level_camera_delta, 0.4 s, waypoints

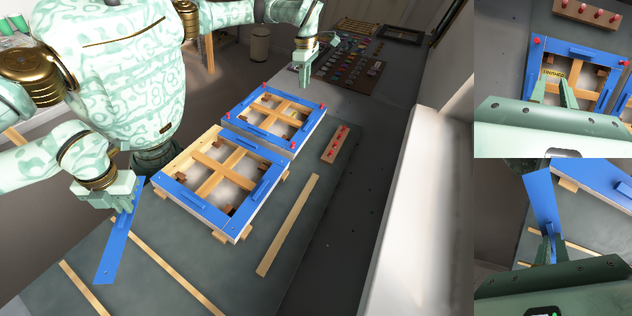R -268 470 244, 0 100 -1, 100 0 3, 11. L 246 399 702, 18 98 -12, -57 0 -82, 26. Base. Camera 562, 1 76 65, 100 -1 0

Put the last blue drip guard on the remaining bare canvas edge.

R560500560499412500489 L500500500500500500500 B500500500
